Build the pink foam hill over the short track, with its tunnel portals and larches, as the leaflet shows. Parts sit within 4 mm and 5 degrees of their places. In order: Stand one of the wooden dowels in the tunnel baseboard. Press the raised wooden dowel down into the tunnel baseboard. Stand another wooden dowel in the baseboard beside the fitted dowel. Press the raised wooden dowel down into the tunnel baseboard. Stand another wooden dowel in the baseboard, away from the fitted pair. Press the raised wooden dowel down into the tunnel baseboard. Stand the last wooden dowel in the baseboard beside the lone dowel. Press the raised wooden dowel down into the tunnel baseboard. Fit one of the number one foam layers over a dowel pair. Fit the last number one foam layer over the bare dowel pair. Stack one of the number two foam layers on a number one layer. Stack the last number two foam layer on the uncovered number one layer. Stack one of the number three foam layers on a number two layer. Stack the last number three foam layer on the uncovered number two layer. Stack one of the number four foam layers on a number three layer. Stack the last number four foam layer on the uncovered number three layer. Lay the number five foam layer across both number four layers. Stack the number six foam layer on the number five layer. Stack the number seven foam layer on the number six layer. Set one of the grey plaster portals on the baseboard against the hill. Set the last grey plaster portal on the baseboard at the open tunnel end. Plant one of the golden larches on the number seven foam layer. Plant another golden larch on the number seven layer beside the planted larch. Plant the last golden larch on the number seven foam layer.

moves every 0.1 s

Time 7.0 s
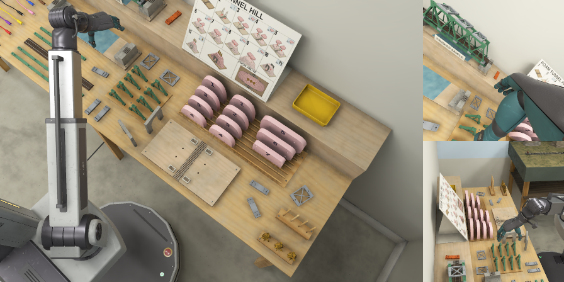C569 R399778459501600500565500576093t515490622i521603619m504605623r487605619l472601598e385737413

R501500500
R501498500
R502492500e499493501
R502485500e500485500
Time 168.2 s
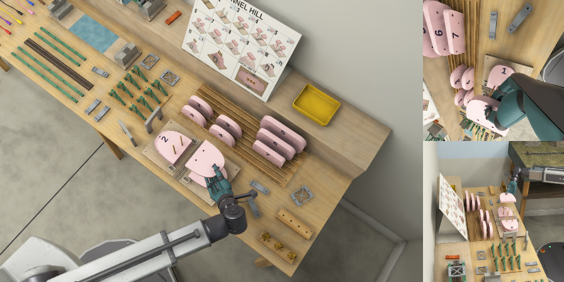C569 R501808339460504592508600499010t515533621i521558622m504558622r488559619l471557608e494776281

R502509501500501504500
R502508501
R501507501500500501500r500499500l501499500
R501506501
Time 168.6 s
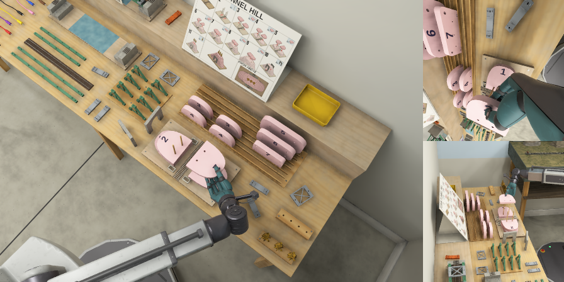C569 R502812340461502592504600499010t515533621i521558622m504558622r488558619l472557608e495779282

R501506500
R501507500
R500508500
R500508500500499500500
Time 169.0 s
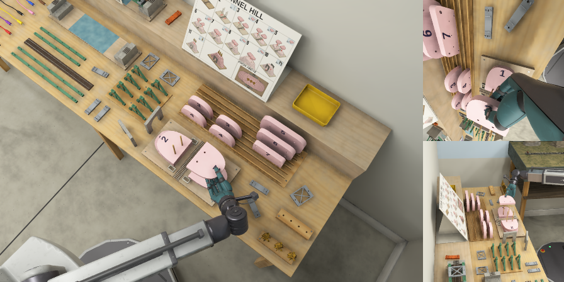C569 R502815339461502592504600499010t515533621i521558622m504558622r488558619l472557607e495781282

R501507500
R501505500
hold
R500501501
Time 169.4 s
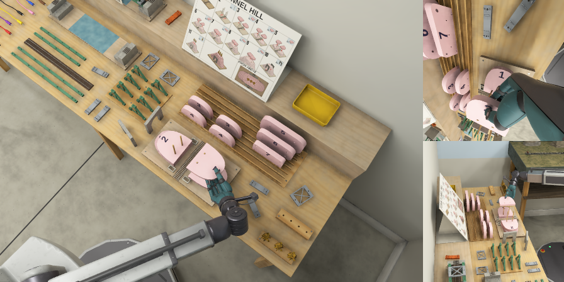C569 R502817339460502592504600500010t515533621i521558622m504558622r488558619l472557607e496783282

hold
hold
R501500500
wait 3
Rt499507498i500495499m500498499
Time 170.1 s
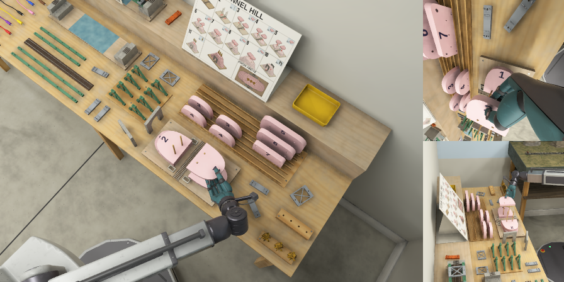C569 R502817339460502592504600499010t515533621i521558622m504558622r488558619l472557607e496783282

R501499500t500499500i499500500m500499500
R501498500i500501500m500501500r500501500l500501500
R500498501
R500499501t500501499i500501500m500502500r500502500l500502500
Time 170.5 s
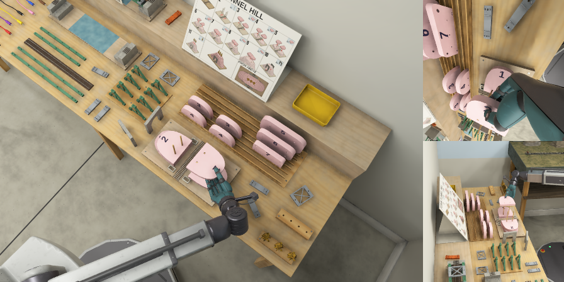C569 R502816339460502592504600499014t515530622i521560622m504559622r488559619l472557608e496783282

Rt500500499i500501500r500502500l500502500
R501503500t500496500i500505501m500506500r500506500l501504500
R501507500t500492500i500511500m500510500r500511500l500509500
R501515500t500491500i500512500m500511500r500511500l500512500
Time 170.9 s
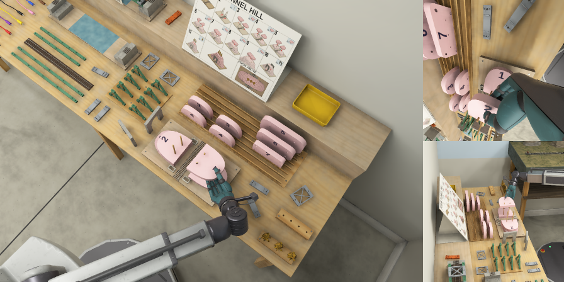C569 R502818339460502592504600500027t515525622i521567623m503567622r488567619l473564608e496784282

R501522501t500496500i500507499l500511500
R501528501i500502499l500508500
R500529501498500500500i500500499
R499520501492500497500
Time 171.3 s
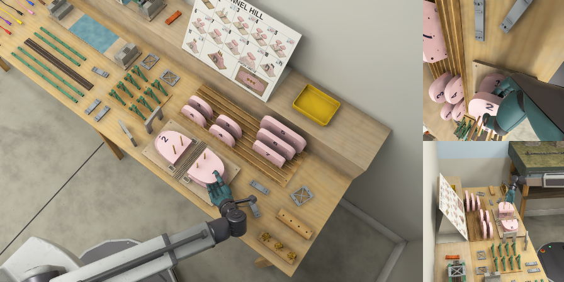C569 R502829340460504591504600498033t515523622i521572623m504570622r488572619l473574608e496793282

R499508502486500494500
R500504502483500493500m500503501
R500503502482500492500
R501503501481500492500m501503501
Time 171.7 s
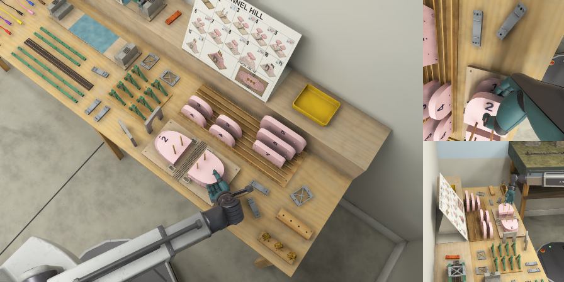C569 R501832340461531587516595473034t515523622i521572623m504572623r488572619l473574608e493786289

R502502498482501492500m501501500
R503502494482501492500
R505501490484500493500
R507500486490500496500
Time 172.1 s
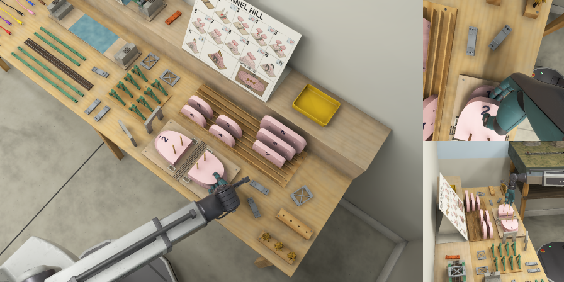C569 R503833336466555577525584451034t515523622i521572623m505573623r488572619l473574608e490779296

R508500484
R505500489
hold
hold
hold
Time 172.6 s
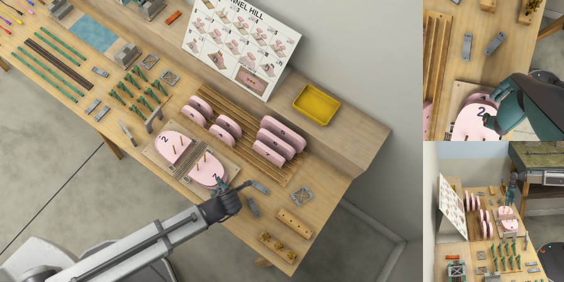C569 R505833332467556576525583450034t515523622i521572623m505573623r488572619l473574608e491779294

hold
hold
R501486500
R500469500
R499452502499498499500
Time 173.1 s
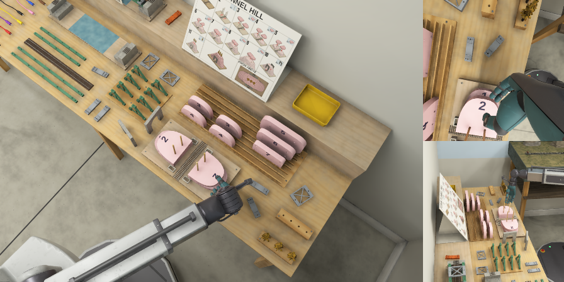C569 R505825332467556576526583450034t515523622i521572623m505573623r488572619l473574608e490773294

R499443508498495497500
R496453524495487491500
R491472540492478484500
R489489550491473481500
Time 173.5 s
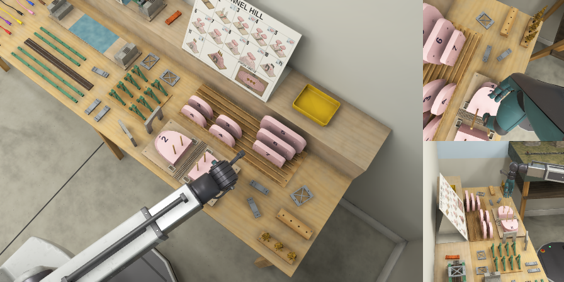C569 R502808343461569561551571452034t515523622i521572623m505573623r488572619l473574608e487756305

R489500551490471480500
R489505550489471480500
R488506550489470480500
R488506549489470481500
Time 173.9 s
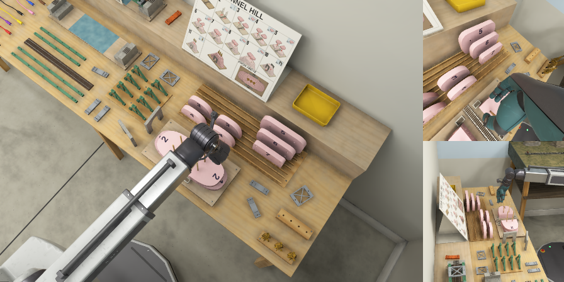C569 R497811364464588531585545473034t515523622i521572623m505573623r488572619l473574608e476755330

R488506547489471482500
R487506546489470482500
R487506546488470481500
R487506545488471481500
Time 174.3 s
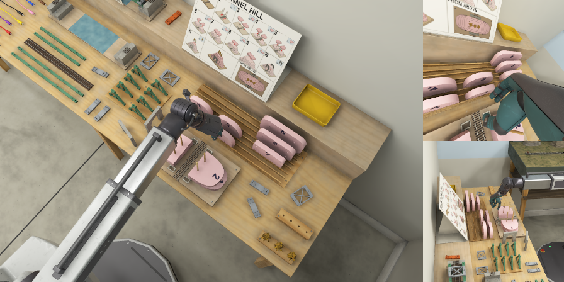C569 R492813383483599501598517510034t515523622i521572623m505573623r488572619l473574608e463759352

R487506544488471482500
R487507543487471482500
R487507543487471482500
R487507542487471481500
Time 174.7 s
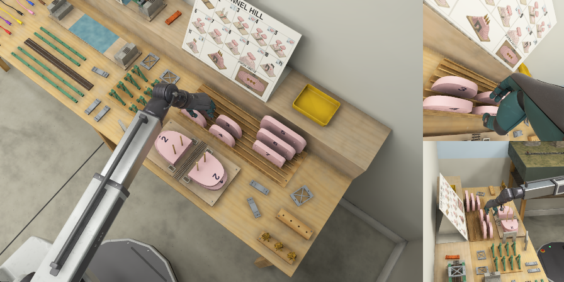C569 R487816401514597480587498550034t515523622i521572623m505573623r488572619l473574608e450765369

R487507541487471481500
R487508539487472481500
R489509535488475482500
R492513525491482487500
